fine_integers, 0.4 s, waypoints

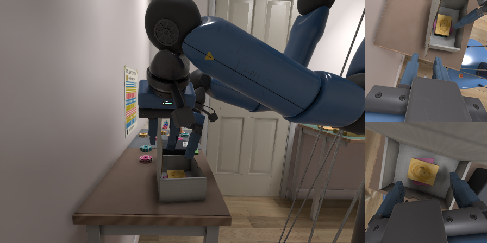R 523 -15 884, 22 23 -95, 64 -77 -3, 87. L 549 168 973, 13 -53 -84, -97 -23 0, 30. Base. Camera 485 569 1077, 6 -98 -17, -100 -6 4
52347,-1486,88427,-27959,-10055,-4351,8735,54860,16800,97267,21348,-16837,6333,2992,0,0,0

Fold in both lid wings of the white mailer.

55098,-8526,95424,-22398,-16962,-3913,4735,54860,16802,97282,21349,-16837,6336,2992,-12,-14,-1
